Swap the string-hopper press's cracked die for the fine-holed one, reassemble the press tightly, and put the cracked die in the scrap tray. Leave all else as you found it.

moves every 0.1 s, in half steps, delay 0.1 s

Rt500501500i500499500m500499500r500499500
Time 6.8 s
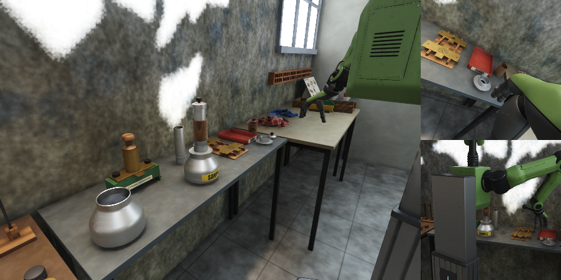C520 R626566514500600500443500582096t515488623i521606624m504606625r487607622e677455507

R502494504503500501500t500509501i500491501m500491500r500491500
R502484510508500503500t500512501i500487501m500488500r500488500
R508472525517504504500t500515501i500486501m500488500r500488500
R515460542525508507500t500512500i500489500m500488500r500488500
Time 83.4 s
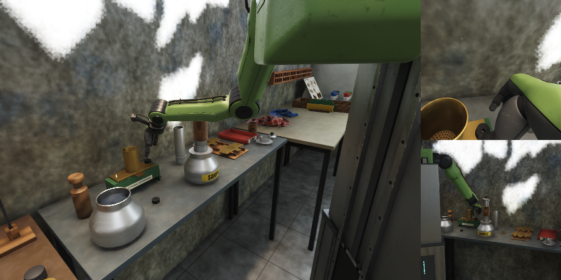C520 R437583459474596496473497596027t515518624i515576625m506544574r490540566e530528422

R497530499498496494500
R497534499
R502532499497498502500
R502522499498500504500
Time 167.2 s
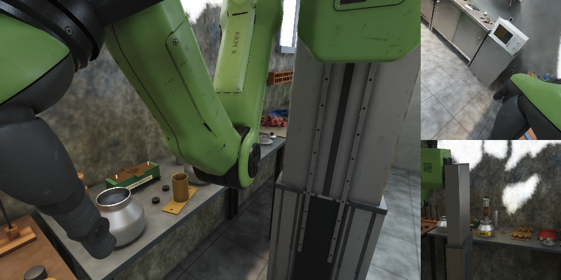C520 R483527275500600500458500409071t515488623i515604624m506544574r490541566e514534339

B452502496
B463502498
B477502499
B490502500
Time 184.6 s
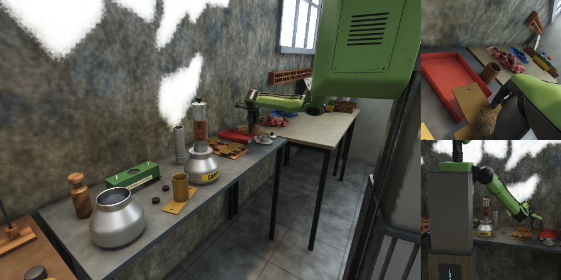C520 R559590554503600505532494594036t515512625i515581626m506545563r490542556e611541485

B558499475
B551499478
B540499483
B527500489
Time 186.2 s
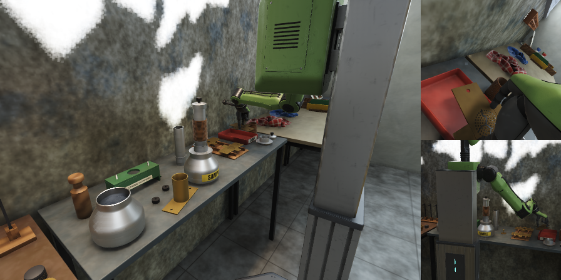C520 R548590572504600505541494591036t515512625i515581626m506545563r490542556e594541498

R494486524501496498500
R490474546501494498500
R486472562502490496500
R486498571501484498500
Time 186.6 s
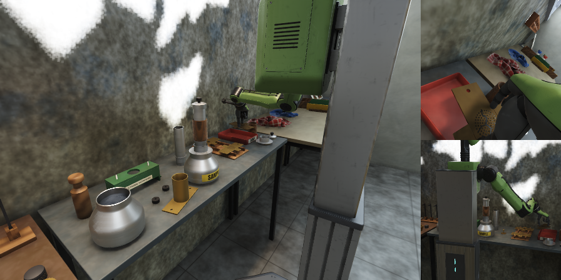C520 R547587577505600505539493592036t515512625i515581626m506545563r490542556e591540501

R490532567500480500500
R497554541499482502500
R501558516499488502500
R501550498498492504500
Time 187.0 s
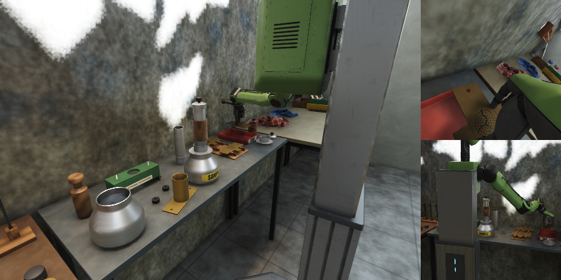C520 R545592590505600505527494596036t515512625i515581626m506545563r490542556e582537505

R502534496501494503500
R502518496
hold
R498498499500500500500
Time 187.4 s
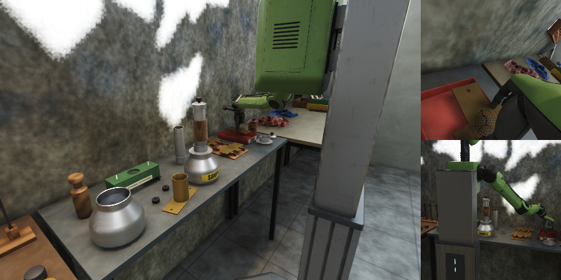C520 R546601590503600505523495597036t515512625i515581626m506545563r490542556e581539504

hold
R497498496
R496506495499502502500
R496516494498502504500
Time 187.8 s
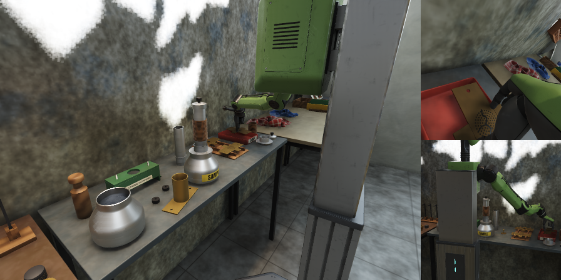C520 R545601590503600504523495597036t515512625i515581626m506545563r490542556e581539504

R496526495497502505500
R497532496495502504500
R498534499
R501534498498500504500
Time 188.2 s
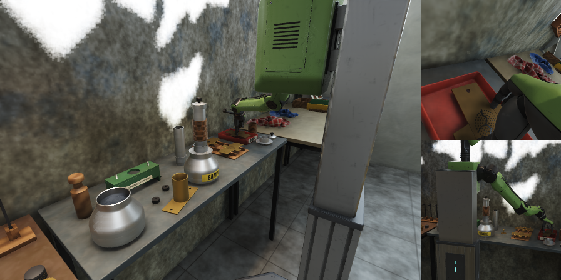C520 R545607589500600502524498597036t515512625i515581626m506545563r490542556e578539503

R501526498498500504500
R500520500
R499512502499500502500
R498508499
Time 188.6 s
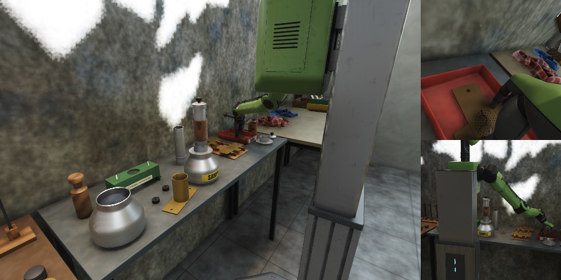C520 R545613589498600500524500597036t515512625i515581626m506545563r490542556e574539504

hold
R501502498i503471494r499501500
Rt501521497i502478497m500500502r500500502
Rt500507499i501493499m500499507r500499505
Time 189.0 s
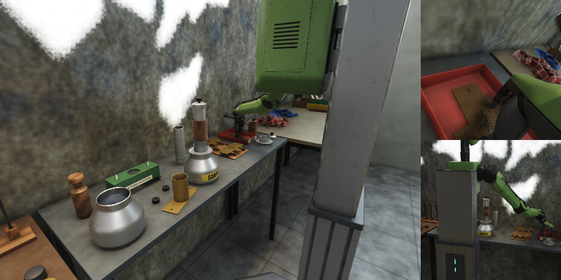C520 R545613589498600501524500597036t515512625i515581626m506545563r490543556e574539504

Rt500498500i500503500m500500508r501496507
Rt500496500i500504500m500500506r500498507
Rt500496500i500505500m500500505r500499505
Rt500496500
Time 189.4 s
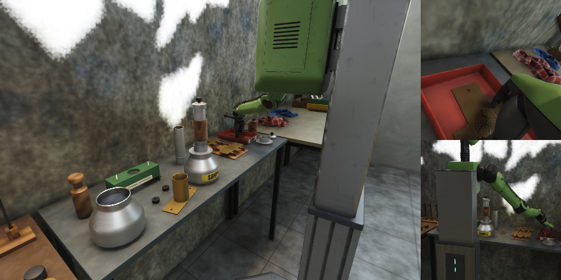C520 R545613589498600501524500597039t515510625i515584626m506544571r490540564e574539504

R498502499i500503500
hold
R498498499t500501500i500499500
R498496499t501509500i501490500m500500499r500501499
R500496500m500500497r500501498
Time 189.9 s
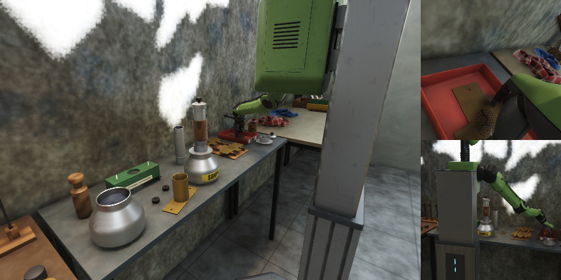C520 R545613589498600500524500597044t515507625i515587625m506544574r490540566e574539504

Rt500509500i500491500r500500497
Rt500508499i500492499m500500497r500500497
Rt500510499i500491499m500500497r500500497
hold
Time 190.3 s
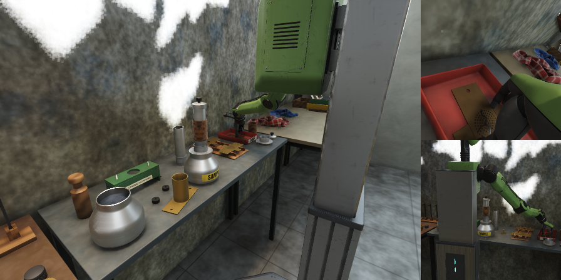C520 R545613589498600500524500597036t515512625i515582626m506544571r490540563e574539504

Rt501506500i501494500m500499500r499500500
Rt500499500i500501500m500500503r500500503
Rt500494500i500506500m500500505r500500505
Rt500493500i500507500
hold
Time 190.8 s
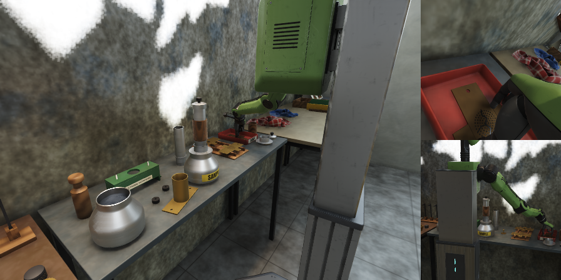C520 R545613589498600500524500597038t515510625i515583626m506544572r490540564e574539504

Rt500498500
hold
hold
R498494499
R498484499501502498500
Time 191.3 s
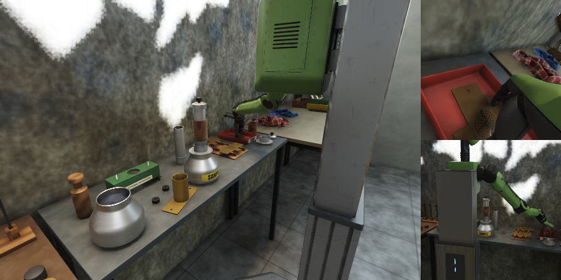C520 R545613589498600500525500597046t515505625i515588626m506544574r490540566e574539504

R501470498502502496500
R501460498502502496500
R498456499502502496500
R498460499500502496500
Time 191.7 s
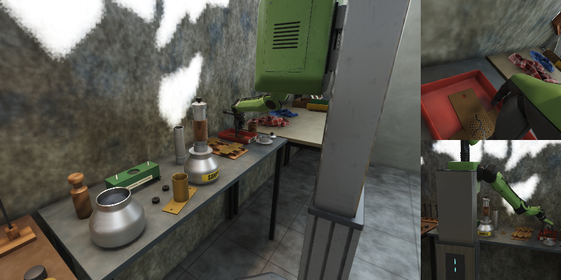C520 R545606589500600502526498597046t515505625i515588626m506544574r490540566e577539503

R498474499
hold
R500500500500500500500
hold
R498498499t500503500i500497500
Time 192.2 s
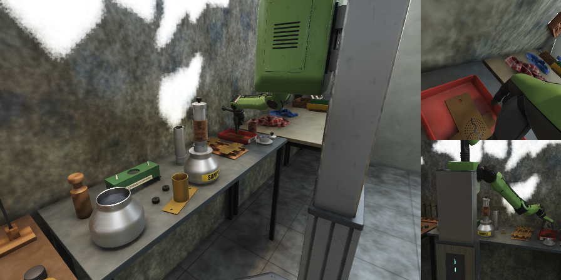C520 R545602589502600502527498596046t515505625i515588626m506544574r490540566e579539504

R496490495i500496500
R489484486501496498500t501512500i501487500m500500498r500500498
R477486461500486496500t500501500i500498500m500500501r500499500
R466492435500476496500t500512499i500489499m500500499r500500499
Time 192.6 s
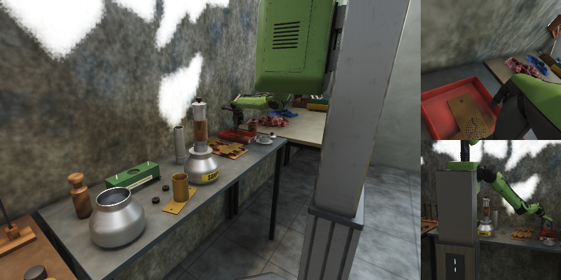C520 R543600587503600502524497597035t516512625i516580626m506544573r490540565e580539503

R458498411500468496500t499496500i499506500m500500501r500500501
R455502394497462496500
R458504384497462496500
R466502382496464498500
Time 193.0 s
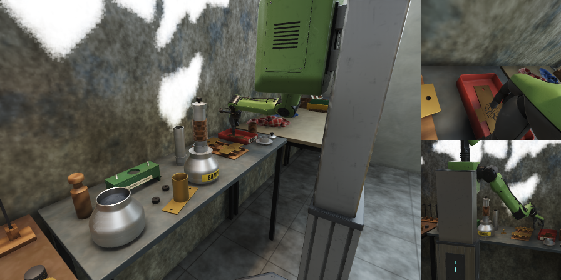C520 R535599568506600503501497600039t515510625i515584626m506544574r490540566e588545495

R473500381496466500500
R479498384497466501500
R485500398496472503500
R489504416496478503500
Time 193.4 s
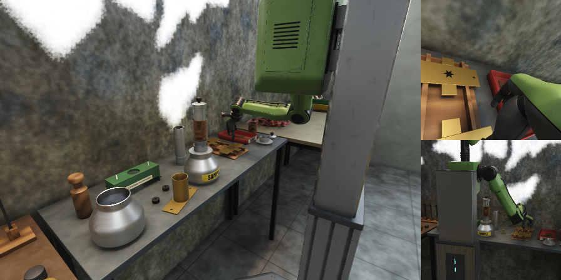C520 R530598544505600503476498597041t515509625i515585626m506544574r490540566e598550483

R492510442497484501500
R496516464497488501500
R497512483
hold
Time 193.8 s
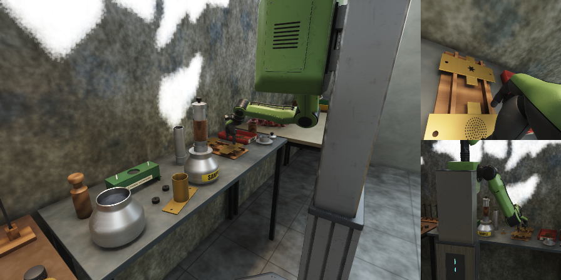C520 R530600533504600502466500594041t515509625i515585626m506544574r490540566e603552476

hold
hold
R499512497499500502500
R499522497498500504500
R501528498498500504500
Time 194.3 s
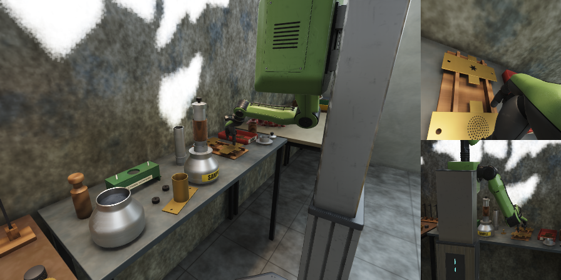C520 R529601533503600501466500594041t515509625i515585626m506544574r490540566e603553475

R501528498498500504500
R501524498
R500516500499500502500
R500510500
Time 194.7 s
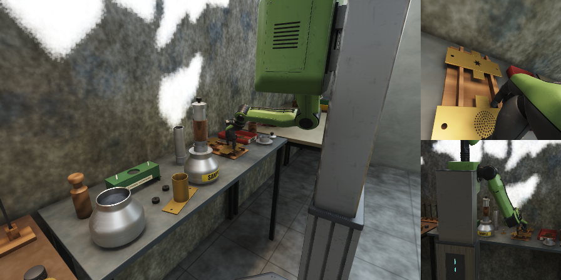C520 R529607532501600500466500594041t515509625i515585626m506544574r490540566e603553474

R500508500499500502500
Rt501504500i501496500
Rt501510499i501490499m500500497r500500498
Rt502516499i502484499r500500497
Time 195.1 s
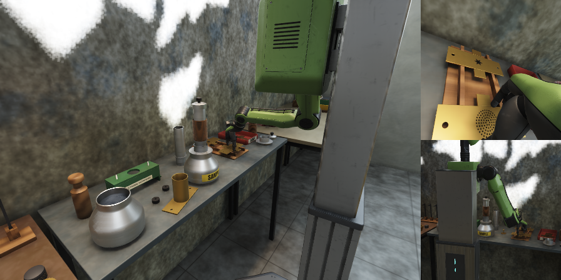C520 R529608532500600500465500594040t514509625i515585626m506544574r490540566e603553473

Rt501512499i501488499m500500497
R502504501500500500500t501511499i501488499m500500497r500500497
Rt502521497i502479497m500500497r500500497
Rt503528495i503472495m500500497
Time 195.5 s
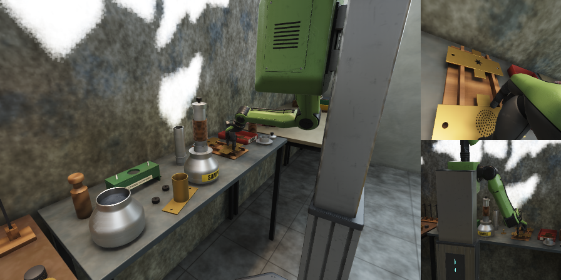C520 R529608532500600500465500594036t514513624i515583625m506544570r490540562e603553473

Rm500500497r500501497
Ri503471495m500500497
Rm500500497r500501497
R502506501t503528494m500500497
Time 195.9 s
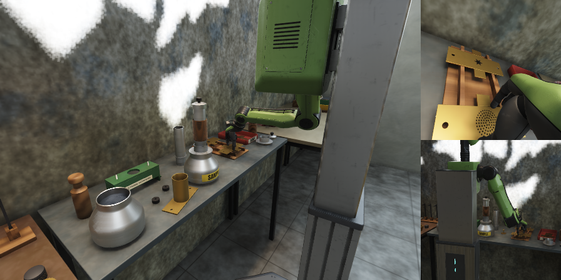C520 R529608532500600500465500594035t514513625i515582625m506544566r490541558e603554473

R502504501
R503496499m500501498r500501499
R503488499
R500476500501502498500
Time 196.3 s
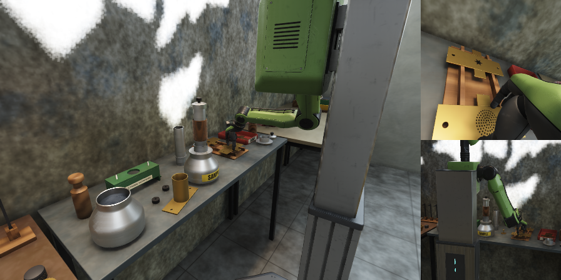C520 R529608532500600500465500594035t515513625i515582626m506544563r490542557e603553473

R500468500
R500474500503500499500
hold
hold
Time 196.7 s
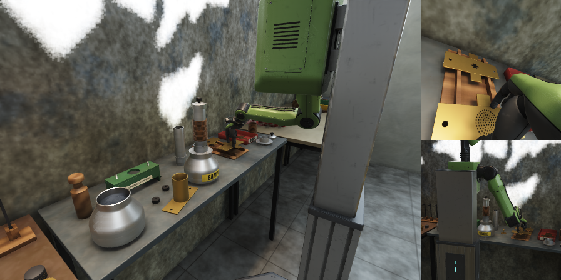C520 R529603532501600501466499594036t516513625i515582626m506545562r490543556e604553475

hold
R503486495498504499500
R512470490499508497500
R532450481498516495500
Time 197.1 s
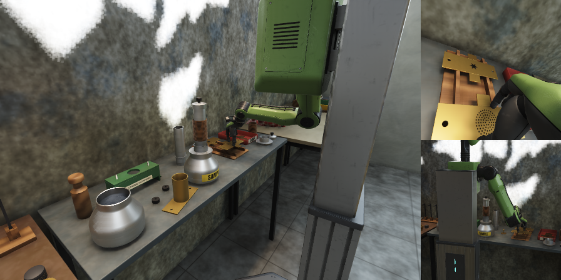C520 R530601532501600501468500595036t516513625i515582626m506545562r490543556e604552475

R555440467497524492500
R573430454497532489500
R581428443497534487500
R580430440499534488500
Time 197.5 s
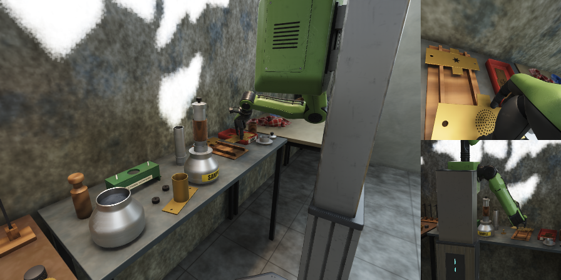C520 R545587523508600498489503599036t516513625i515582626m506545562r490543556e615546478

R574436443501532489500
R559450456502524492500
R543462468501516494500
R529476479501510494500
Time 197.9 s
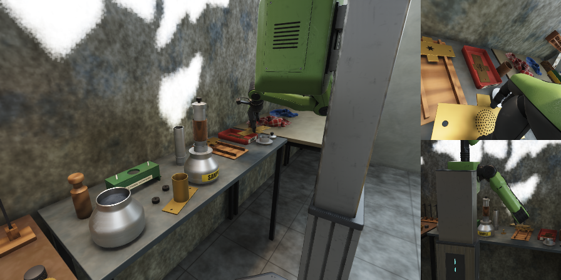C520 R557577514512599498506502600036t516513625i515582626m506545562r490543556e622541480

R518484487500508496500
R508492493
R502496496
hold
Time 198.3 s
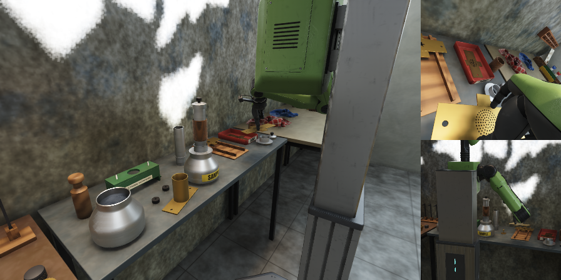C520 R560574512515599497510501599036t516513625i515582626m506545562r490543556e623539481

hold
R498494499
R498480499e500482500
R498464499e500464500
R500454500e502452501
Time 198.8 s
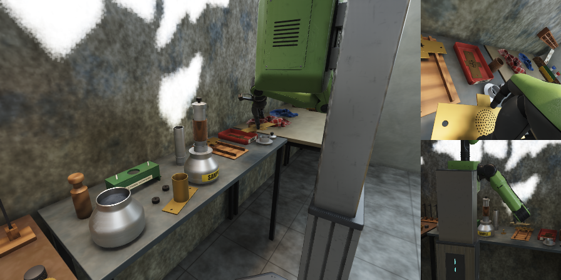C520 R560571512515599497510501599036t516513625i515582626m506545562r490543556e623538481

R501458498e502458501
R501470498e502470501
hold
hold
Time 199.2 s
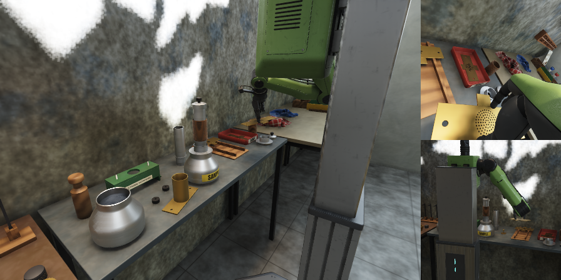C520 R560564512515599497510501599036t516513625i515582626m506545562r490543556e624529481

hold
hold
hold
B498500503
B494500509
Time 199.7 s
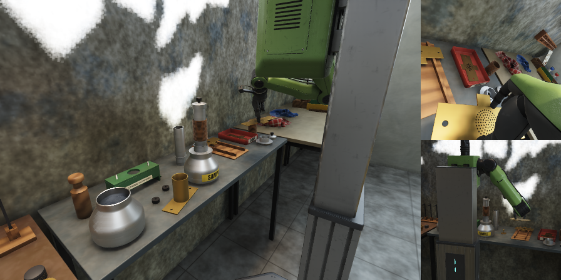C520 R560564512515599497510501599036t516513625i515582626m506545562r490543556e623529481

B489500518
B484500528
B480499536
R499498497 B475499544
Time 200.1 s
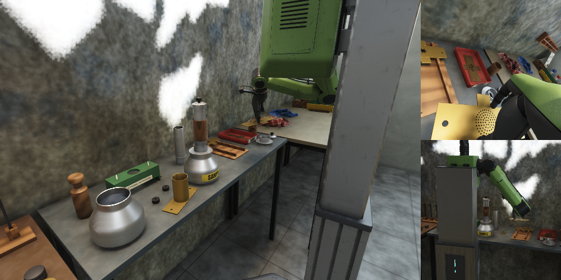C520 R559564509515599498506501600036t516513625i515582626m506545562r490543556e624529480

R498498499 B470498551
B466498558
B463497565
B459497569
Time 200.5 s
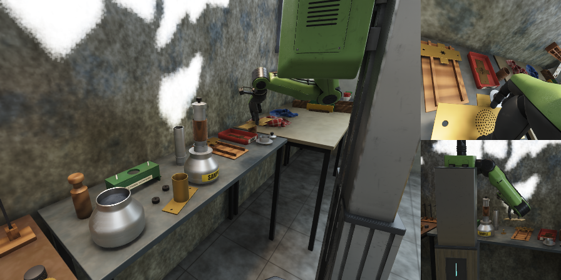C520 R555564501515599500493502600036t516513625i515582626m506545562r490543556e623529481

R498498499 B456496574
B453496577
B451495581
B448495583
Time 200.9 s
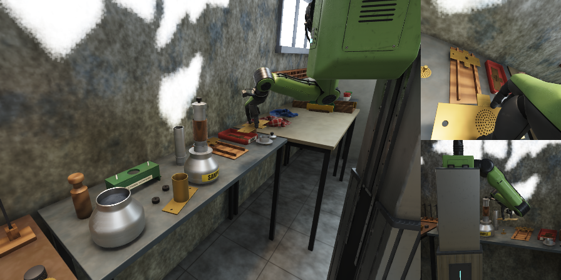C520 R550564488515599503473502596036t516513625i515582626m506545562r490543556e620530482

B447495585
B447495584
B446495586
B445495585
